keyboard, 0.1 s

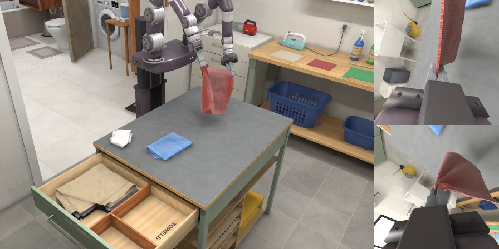R 108 638 1639, 36 87 -33, -6 38 92, 5. L 300 793 1880, 11 71 -70, -70 55 45, 7. Base. Camera 1911, 2 52 85, 100 -4 0

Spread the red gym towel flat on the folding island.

R> f9 s7 i1 e3 l1 z2 L> d4 r8 s2 i1 q1 l2 x7
